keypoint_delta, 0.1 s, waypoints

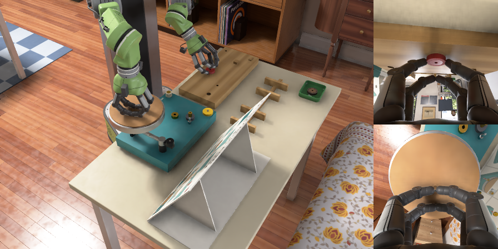R -170 747 840, 0 100 0, 98 0 -22, 2, tips 18 -9 131, 18 9 131, -18 6 129, -18 -6 129. L 95 878 1267, 58 74 -34, 51 0 86, 34, tips 18 25 146, 18 -25 146, -18 -7 141, -18 7 141. Base. Camera 936, -1 69 72, 100 1 0

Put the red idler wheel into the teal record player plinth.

R500498500505500500496500502t500509494i500484488m500487492r500513492 L498489494493501488508501512t500488496i500516495m500498501r500502501 B500500500
